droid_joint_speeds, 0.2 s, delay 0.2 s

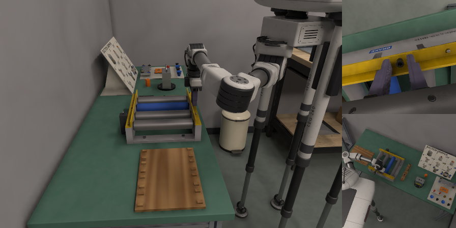R joints -45 91 80 142 82 95 94, 505 -130 102, 0 0 -100, 21 98 0, 26. Torso joints 596. Base. Camera 846 779 553, -22 -86 -47, -97 25 -1

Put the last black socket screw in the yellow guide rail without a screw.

[0.55, 0.22, 0.05, -0.40, -0.06, -0.11, -0.92, 0.76, 0.000, 0.000, 0.000, 0.00]
